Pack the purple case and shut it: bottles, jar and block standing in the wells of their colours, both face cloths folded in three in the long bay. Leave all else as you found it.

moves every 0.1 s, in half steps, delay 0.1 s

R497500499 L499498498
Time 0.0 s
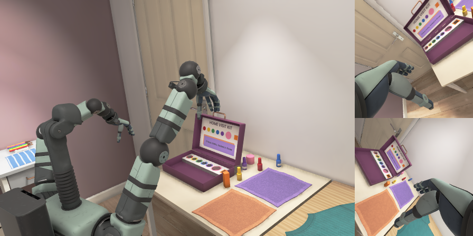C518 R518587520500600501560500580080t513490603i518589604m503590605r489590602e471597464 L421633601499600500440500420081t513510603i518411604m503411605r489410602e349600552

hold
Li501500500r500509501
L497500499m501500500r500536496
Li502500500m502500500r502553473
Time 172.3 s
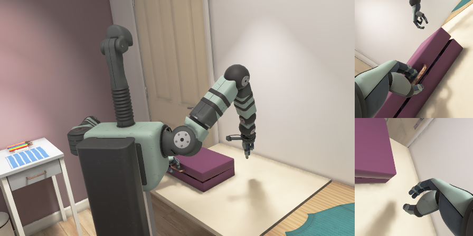C518 R567663580500600500527500596024t512521604i520558605m506558605r492534555e547556519 L478680595540590517417544465015t512474604i520446605m506447605r491466556e380610600

L487446492495502510500i499501500e487434500
L497436497492504520500
L506436506488502527500t500499500i500501500m500502500
L522448520490500527500t500495500i500504500m500505500
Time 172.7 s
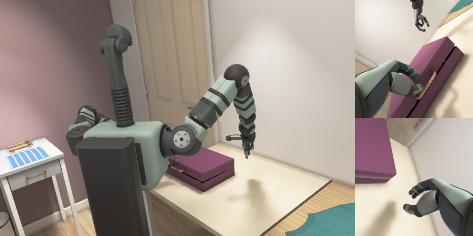C518 R566663579500600500527500596024t512521604i520558605m506558605r492534555e548556519 L476669595531594512413533465014t512474604i520447605m506447605r491466556e380597600

L537464534492498520500i500505500
L547482539495498510500t500496500i500505500m500505500
L547496539t500496500i500505500m500505500
L535514530t500496500i500505500m500505500
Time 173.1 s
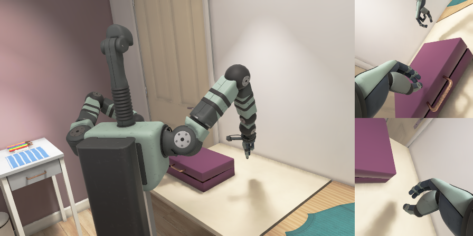C518 R567663579500600500527500596024t512521604i520558605m506558605r492534555e548556519 L486663603519598507410520462003t512468604i520453605m506453605r491466556e394582598

L523528520t500496500i500505500m500505500
L511536509i500502500m500501500
L503534501t501491497i499505498m499505498r500500499
L497520499t502480492i497510496m499510495r500500497
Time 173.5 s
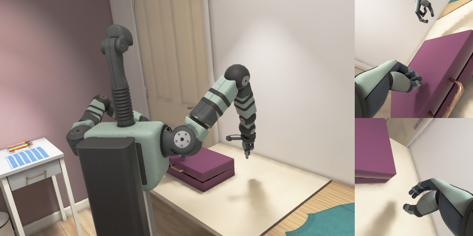C518 R566663580500600500527500596024t512521604i520558605m506558605r492534555e547556519 L490669606519598507410521462000t513465605i520457606m506457606r491466556e398586599

Lt503479490i497511495m499511494
Lt501488495i498506498m499506497r500500498
Lt500498499i499502499m500502499r500500498
Lt500501500i499502500m501500500r500500498
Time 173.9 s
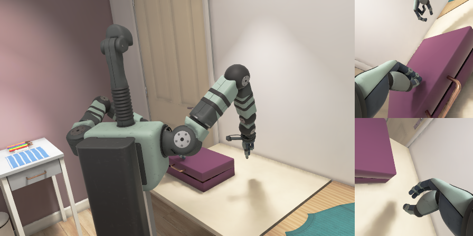C518 R566663579500600500527500596024t512521604i520558605m506558605r492534555e548556519 L489671606519598507410521462000t513461603i520458606m504460604r491466553e398588599

L497504499t500499499r500500498
L497508499r500499498
L497510497i500502499r500499499
L497508499t500498499r500499500e499512503
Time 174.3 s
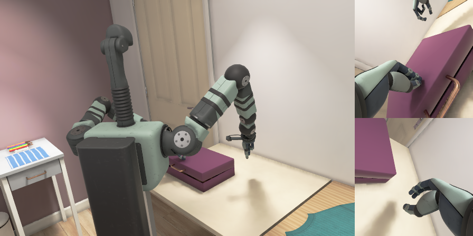C518 R566663580500600500527500596024t512521604i520558605m506558605r492534555e548556519 L489673606519598507410521462000t513464603i520458606m505459605r491465550e398589599

L497510499e499512503
L497510499e501512502
L497512499t500493498i498504499m499503499r500500501e501510502
L497516499t502483492i497510496m499508495e501512502
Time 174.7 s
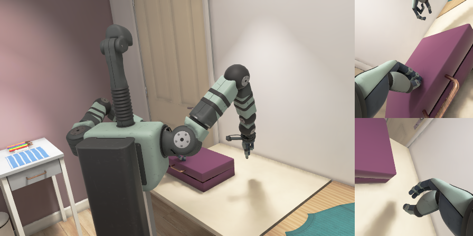C518 R566663579500600500527500596024t512521604i520558605m506558605r492534555e548556519 L489674606520598508410521462000t513463603i521457605m505459605r491465550e398591600

L497518499501500502500t504474484i495515492m498513491r500500499
L496520499t504475485r500500498
L493522498t504481488i495513493m500507495
L490522501t503484490m499504498r500499498
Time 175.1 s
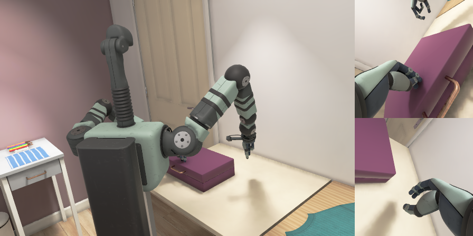C518 R567663579500600500527500596024t512521604i520558605m506558605r492534555e547556519 L490675605520598508410521462000t513453599i520460604m504467599r491465549e399592600

L490522501t503483490i496513494r500499498
L490528501
L499500503500500500500
hold
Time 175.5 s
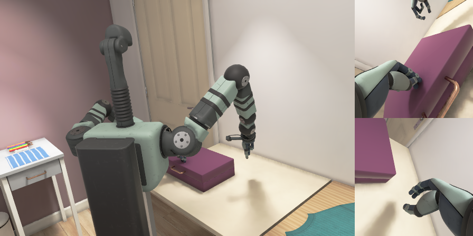C518 R566663579500600500527500596024t512521604i520558605m506558605r492534555e547556519 L490675605521597508410522463000t513453600i519459605m504467600r491464547e399593600

Lt503485491i497513494m499503498
Lt504486491i497512495m499502498
Lt504487492i498512495m499501498
Lt504488493m499500498
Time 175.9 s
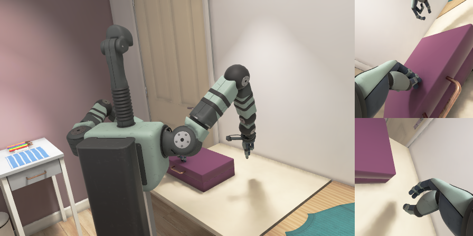C518 R566663579500600500527500596024t512521604i520558605m506558605r492534555e547556519 L490676606521597508410522462000t512455600i517459605m504468598r491464547e399593600

L497500499t505486492i500512495
Lt505491495i503508497m499494502r500499498
L496484499t504498499i506503499m500490505
L493462498t503505502i506499501m499488507
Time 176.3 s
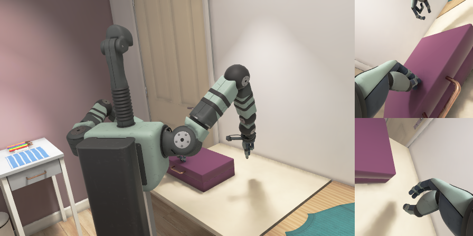C518 R567663580500600500527500596024t512521604i520558605m506558605r492534555e547556519 L490675606521598508410522462000t512454600i521461605m504466597r491463546e399592600

L490436495t500513505i503494502m498489505r500501501
L486420490t499527506i504482503m498478506r500502505
L483406487t500535505i503468503m498465504e469440483
L480402484t500535501i501472501m499473502r500502507
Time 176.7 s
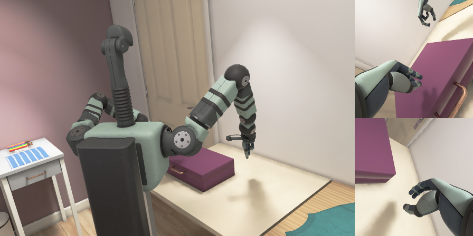C518 R566663579500600500527500596024t512521604i520558605m506558605r492534555e547556519 L488661605521597508410522462010t512472605i524451607m502449604r491465549e395583598

L478414484t500522499i499482500m501480499r500501506
L483434487t500511499i498488499m502491500
L489460491t500503499i498491499m503496500
Li498493498
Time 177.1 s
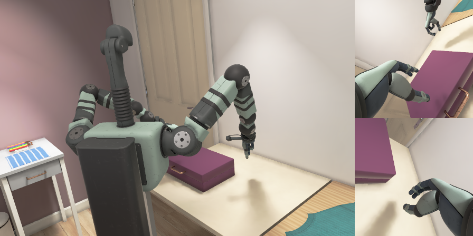C518 R566663579500600500527500596024t512521604i520558605m506558605r492534555e547556519 L485645602521597508410522462062t512499605i523426608m503423605r491466555e389571593

Lt500499499
Li499498499
Li499497498m501501500
Li499497498
Lt500499500i499497498m501501501
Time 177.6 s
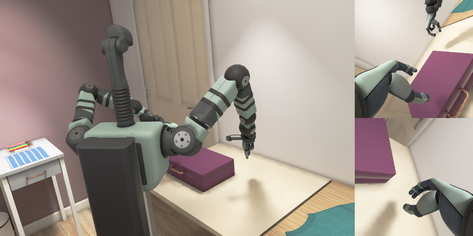C518 R566663579500600500527500596024t512521604i520558605m506558605r492534555e547556519 L484644602521598508410522462061t512498604i520424608m505424605r491466555e388570592

Li500497498
Li500497497
Li500497498
hold
Li500501499
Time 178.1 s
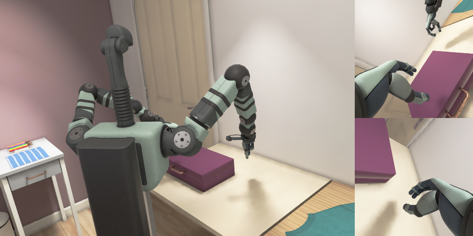C518 R566663580500600500527500596024t512521604i520558605m506558605r492534555e547556519 L484644602521598508410522462061t513497604i520422606m506424606r491466555e388570592

hold
hold
hold
hold
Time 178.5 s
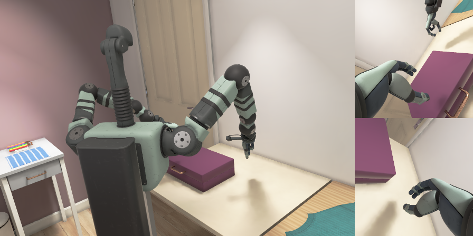C518 R566663579500600500527500596024t512521604i520558605m506558605r492534555e547556519 L484644602521598508410522462060t513497604i520424605m506424606r491466555e388570592

hold
hold
hold
hold
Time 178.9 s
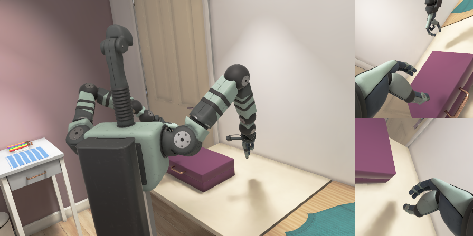C518 R566663579500600500527500596024t512521604i520558605m506558605r492534555e547556519 L484644602521598508410522462060t513497604i520424605m506424606r491466555e388570592

done
